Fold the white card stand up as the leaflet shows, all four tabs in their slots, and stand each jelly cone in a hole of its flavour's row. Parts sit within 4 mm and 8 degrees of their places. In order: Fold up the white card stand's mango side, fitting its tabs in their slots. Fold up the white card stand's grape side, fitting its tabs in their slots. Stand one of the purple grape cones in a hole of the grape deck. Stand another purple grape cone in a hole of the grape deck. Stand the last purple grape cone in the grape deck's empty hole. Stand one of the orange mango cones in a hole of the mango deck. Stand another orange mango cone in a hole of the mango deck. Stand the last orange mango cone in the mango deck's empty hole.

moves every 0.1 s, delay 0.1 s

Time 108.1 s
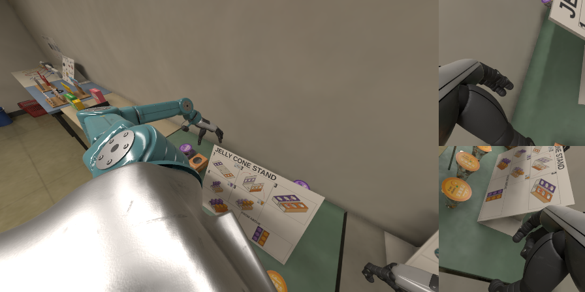C543 R594614253508599489446514583042t515508618i515586618m506544574e593584173 L496623388499600500402499482092t515507624i521400625m504400625e424559337 E564542

L551499478500508499500e519488520
L551499478500508499500e525478525
L551500477500508500500e530473527
L551501477500508500500e535477526
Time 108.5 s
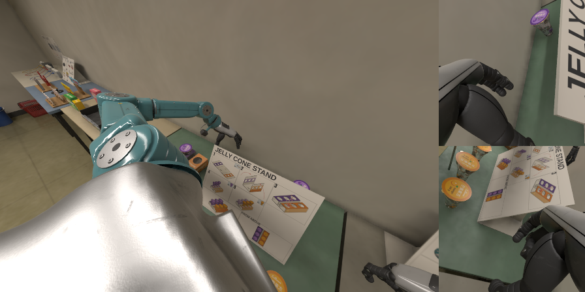C543 R594614253508599489446514583042t515508618i515586618m506544574e593584173 L517623379499600501400499494092t515507624i521400625m504400625e435551347 E564542

L551501477500509499500e539484524
L552500477500508499500
L551500477500508500500
L551499477500508500500
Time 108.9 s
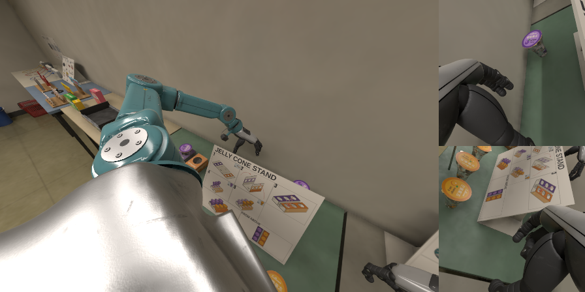C543 R594614253508599489446514583042t515508618i515586618m506544574e593584173 L539624369499600500400499506092t515507624i521400625m504400625e453545356 E564542

L551500478500508499500
L551500477500508499500
L551500477500508500500
L551500477500509500500
